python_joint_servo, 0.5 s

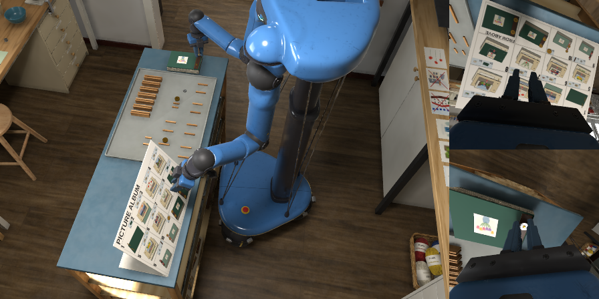R joints 35 1 102 0 -103 -149, 375 -421 57, 0 0 -100, -91 -41 0, 16. L joints 49 -6 133 23 -106 -39, 371 423 210, 50 0 -87, 0 100 0, 22. Torso joints 802. Base. Camera 155 1089 1510, 3 -54 -84, -100 -6 1
right.servo_j([0.611, 0.015, 1.788, 0.003, -1.805, -2.601])
right.gripper.move(0.016)
left.servo_j([0.856, -0.104, 2.325, 0.402, -1.842, -0.676])
left.gripper.move(0.022)
torso.move(0.802)
base.move(0.000, 0.000, 0.000)

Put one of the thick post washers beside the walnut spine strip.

right.servo_j([0.608, 0.019, 1.764, -0.002, -1.792, -2.599])
right.gripper.move(0.032)
left.servo_j([0.855, -0.104, 2.325, 0.401, -1.841, -0.675])
